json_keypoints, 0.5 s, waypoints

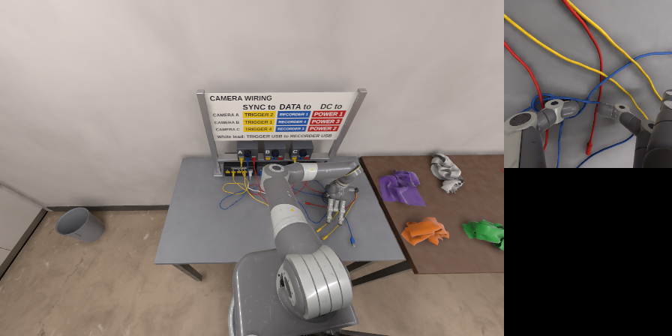R 451 -361 11, -12 8 -99, -95 26 14, 29, tips 0 -27 159, 30 125 157, 0 26 159, -30 125 156. Base. Camera 15 146 984, 61 -9 -79, -14 -99 0
{"arm": {"points": [465.4, -370.8, 129.5, 474.4, -367.1, 7.4, 427.5, -354.1, 14.2], "thumb": [0.0, -26.9, 158.6], "index": [30.3, 125.0, 156.7], "middle": [0.0, 25.5, 159.3], "ring": [-30.3, 125.4, 156.3]}, "base": [0.0, 0.0, 0.000]}

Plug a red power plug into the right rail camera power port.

{"arm": {"points": [466.6, -369.6, 134.2, 473.6, -365.3, 12.4, 430.0, -353.2, 18.9], "thumb": [0.0, -25.6, 158.0], "index": [30.3, 124.8, 156.9], "middle": [0.0, 24.2, 160.2], "ring": [-30.3, 124.4, 156.4]}, "base": [0.5, 0.0, 0.001]}
